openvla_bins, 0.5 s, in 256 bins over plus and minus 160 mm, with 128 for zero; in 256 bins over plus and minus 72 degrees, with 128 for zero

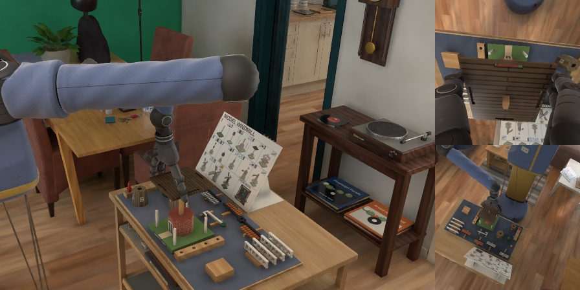R -166 139 1714, 5 87 49, -57 -38 73, 152, tips 0 -95 175, 15 94 175, -15 94 176. Base. Camera 1126, 4 -90 -44

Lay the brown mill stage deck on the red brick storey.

124 191 160 128 128 128 254 128 128 128 128 128 128 128 128 128 128 128 128
